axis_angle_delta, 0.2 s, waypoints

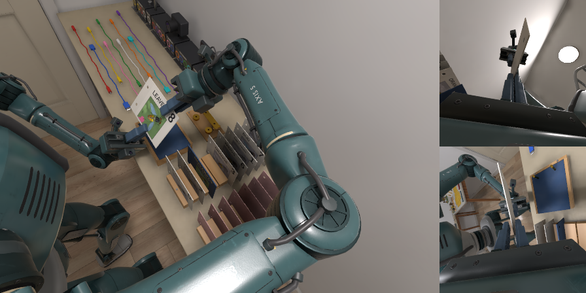R 387 51 252, -56 41 -72, 76 -9 -64, 13. L 333 86 181, 56 -43 71, -76 8 64, 1. Base. Camera 209 -249 665, 43 31 -85, 74 -65 14

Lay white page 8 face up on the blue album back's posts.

right position: 0.0 0.0 0.0; rotation: -0.16 0.96 -0.25 0.2; gripper: 2.6
left position: 0.0 0.0 0.0; rotation: 0.82 0.44 0.38 0.2; gripper: 0.0
